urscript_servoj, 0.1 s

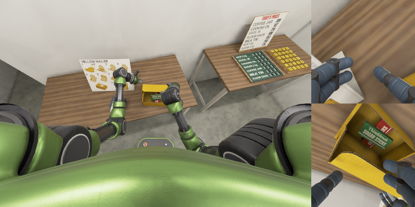R joints -30 -8 130 -42 -80 -103, 489 -80 260, 46 21 -86, -66 73 -18, 59, tips 0 -39 146, 12 37 147, -12 37 147. L joints 2 14 89 37 -91 41, 666 156 166, 66 -11 -74, -50 -80 -33, 29, tips 0 24 146, 12 -23 147, -12 -23 147. Torso joints 708. Base. Head 0 66. Camera 93 0 910, 41 0 -91, 0 -100 0
servoj([-0.5172, -0.1457, 2.2664, -0.7277, -1.4013, -1.8032]) # right
rq_move(136) # right
set_thumb([0.000, -0.039, 0.146]) # right
set_index([0.012, 0.037, 0.147]) # right
set_middle([-0.012, 0.037, 0.147]) # right
servoj([0.0329, 0.2501, 1.5475, 0.6468, -1.5810, 0.7136]) # left
rq_move(196) # left
set_thumb([0.000, 0.024, 0.146]) # left
set_index([0.012, -0.023, 0.147]) # left
set_middle([-0.012, -0.023, 0.147]) # left
set_torso([0.708])
set_base([0.000, 0.000, 0.0000])
set_head([0.0007, 1.1516])

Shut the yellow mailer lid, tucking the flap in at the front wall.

servoj([-0.5056, -0.0999, 2.2424, -0.6721, -1.4396, -1.8833]) # right
rq_move(135) # right
set_thumb([0.000, -0.038, 0.146]) # right
servoj([0.0365, 0.2759, 1.5119, 0.7034, -1.5736, 0.8284]) # left
set_base([0.000, 0.000, 0.0001])
